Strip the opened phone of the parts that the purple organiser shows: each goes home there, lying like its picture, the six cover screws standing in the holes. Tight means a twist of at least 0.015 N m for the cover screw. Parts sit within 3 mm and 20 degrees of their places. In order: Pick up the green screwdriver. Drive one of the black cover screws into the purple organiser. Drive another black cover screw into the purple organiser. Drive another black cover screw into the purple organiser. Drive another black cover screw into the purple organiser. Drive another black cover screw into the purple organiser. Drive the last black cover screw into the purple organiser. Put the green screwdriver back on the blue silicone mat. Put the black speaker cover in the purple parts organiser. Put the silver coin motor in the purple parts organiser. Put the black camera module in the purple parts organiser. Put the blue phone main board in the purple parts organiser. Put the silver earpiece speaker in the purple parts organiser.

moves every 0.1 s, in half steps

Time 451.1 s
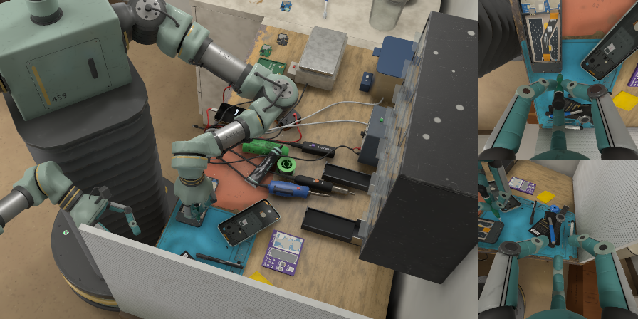C555 R438782389578550463450515415036t500474646i523513647m478512646e354729357 L476795418500600499595500530006t500514646i509495647m492497646e525739468

L499500497502354501500e505476489
L499500497502354501500
L499500497499354502500
L501500498500354500500e505484496
L503500499500354500500
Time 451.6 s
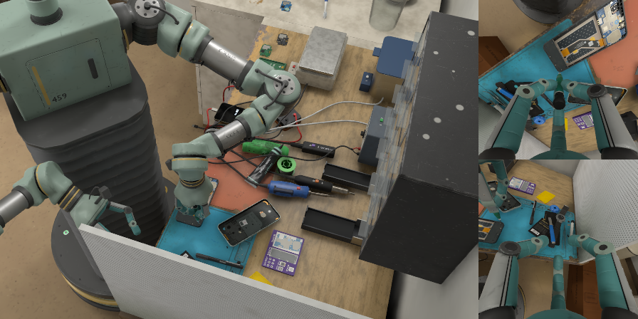C555 R438782389578550463450515415036t500474646i523513647m478512646e354729357 L476795417500600500520500598006t500514646i509495647m492497646e527734466

L504500501500354500500
L504500501500354500500
L503500502500354500500e506482499
L502500504500354500500
L502500504500362500500
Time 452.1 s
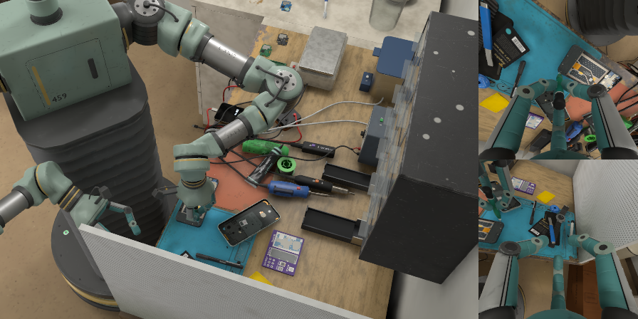C555 R438782389578550463450515415036t500474646i523513647m478512646e354729357 L477795416500600500424500565006t500514646i509495647m492497646e527729465

L502498504500402500500
L501496503500446500500
L501494503
L499492502t499469478i472522474m527522474
L499490502t499474483i479519482m520519482
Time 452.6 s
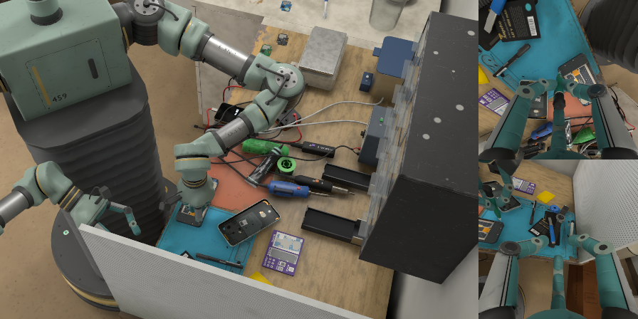C555 R438782389578550463450515415036t500474646i523513647m478512646e354729357 L478794417500600500407500536006t500514646i509495647m492497646e528727465

L499490502t499474484i480518483m519518483
L499490502
L499490502t499472483
L499490502t499471482
L499488502
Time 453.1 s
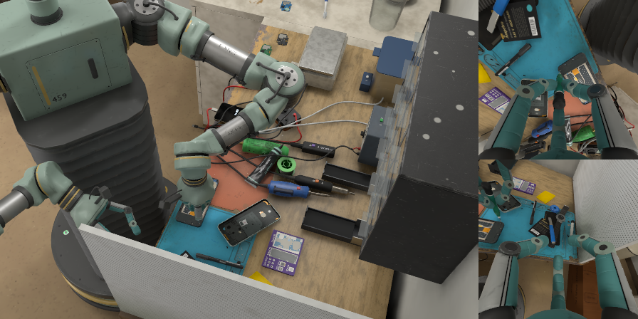C555 R438782389578550463450515415036t500474646i523513647m478512646e354729357 L478792417500600500407500536007t500514646i510495647m492497646e528725464

L499488502
L499486502
hold
hold
hold
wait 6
